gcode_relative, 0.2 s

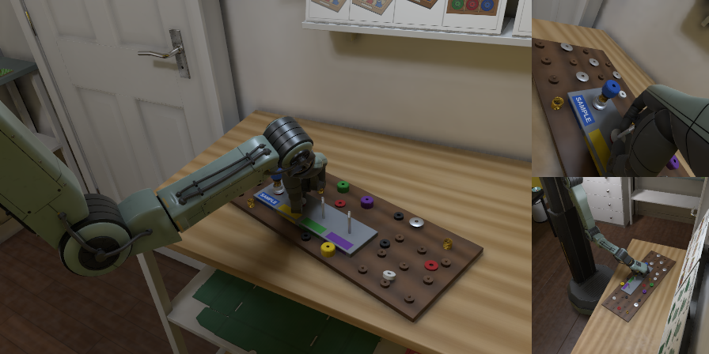R 626 28 832, 0 0 -100, 79 61 0, 9, tips 23 36 129, 24 74 131, 8 54 78, -13 51 69. Base. Camera 142 -632 1473, 43 70 -57, 80 -58 -12

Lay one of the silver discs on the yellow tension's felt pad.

G91 G1 X-0.1 Y0.0 Z-0.7 A0.0 B0.0 C0.0 S10.0
M100 (thumb) 0.1 -2.0 1.0
M100 (index) -1.0 4.4 1.7
